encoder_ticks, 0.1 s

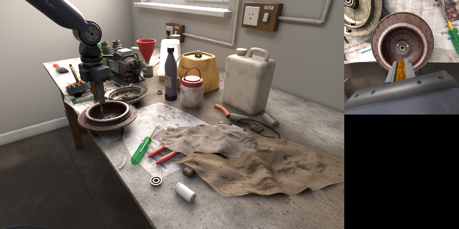R joints -4 54 82 0 45 166, 551 32 122, 0 0 -100, 29 -96 0, 19. Torso joints 570. Base. Camera 348 -702 461, 50 71 -49, 82 -58 0
2006,2658,2977,2050,2555,3942,19,570,0,0,2048

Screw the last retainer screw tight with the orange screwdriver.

2007,2655,2977,2050,2559,3737,0,570,0,0,2048
